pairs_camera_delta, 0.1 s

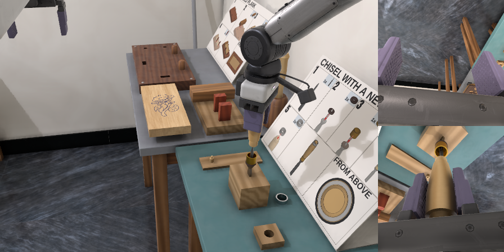R 146 -11 791, -1 85 53, -48 46 -74, 31. L -322 -207 779, 0 85 53, 98 -10 17, 94. Camera 623, 0 -85 -53

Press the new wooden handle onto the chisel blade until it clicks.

R: position x=+0 y=+9 z=+6 rotation rx=+0.1 ry=+0.0 rz=+0.0 grip=-31 | L: position x=+0 y=+0 z=+0
